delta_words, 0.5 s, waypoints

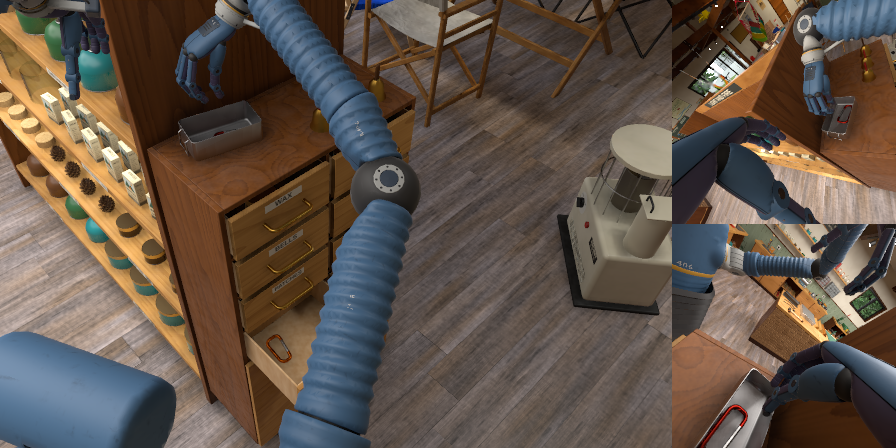R -237 720 1038, -6 100 -3, -87 -7 -48, 20, tips 14 25 144, 23 59 142, 6 60 142, -11 60 137. L -393 557 864, 0 100 0, -3 0 -100, 116, tips 15 27 139, 23 -111 142, 6 -111 142, -10 -112 137. Camera 1402, 1 73 69, 100 -2 0

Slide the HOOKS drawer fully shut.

R right 148 down 67 near 101 tipnear 2 cw 3 tipright 5 open 1t500500500i500500500m500500500r500500500 L right 2 tipaway 0
